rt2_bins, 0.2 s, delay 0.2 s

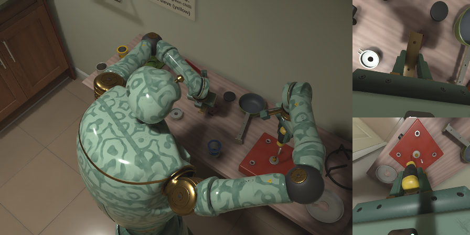R 466 -218 274, 1 0 -100, 24 97 0, 28. L 420 153 98, 32 21 -93, 52 -85 -1, 25. Base. Camera -176 -598 1308, 31 51 -81, 83 -56 -4

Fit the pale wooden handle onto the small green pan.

0 128 128 128 128 128 128 254 133 94 128 127 127 130 255 128 128 128
